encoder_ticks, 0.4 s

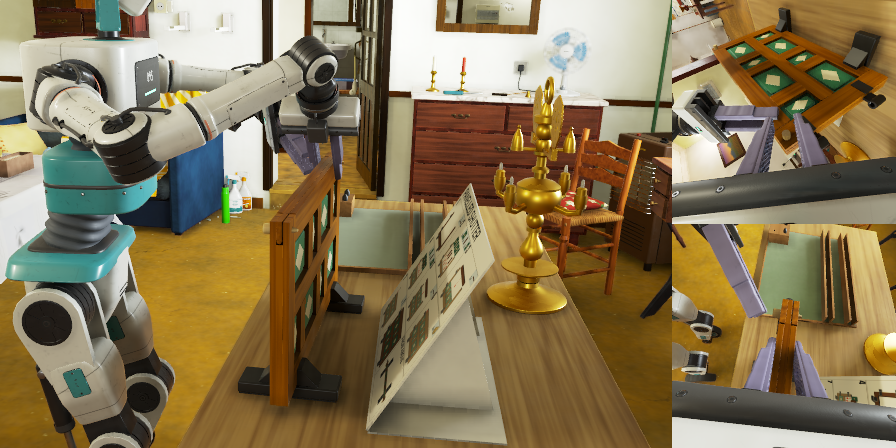R joints 73 56 -51 87 -72 90 -49, 517 -232 266, 11 60 -79, 99 -16 2, 25. L joints 84 22 -86 112 -137 38 -60, 476 -167 271, 43 -81 -40, 9 48 -87, 31. Torso joints 384. Base. Camera 499 -1497 546, 3 96 -29, 100 -2 3
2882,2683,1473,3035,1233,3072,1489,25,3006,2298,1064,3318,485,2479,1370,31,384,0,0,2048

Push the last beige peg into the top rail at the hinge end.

2861,2691,1468,3036,1229,3060,1479,0,3007,2294,1063,3310,489,2476,1368,0,383,0,0,2048
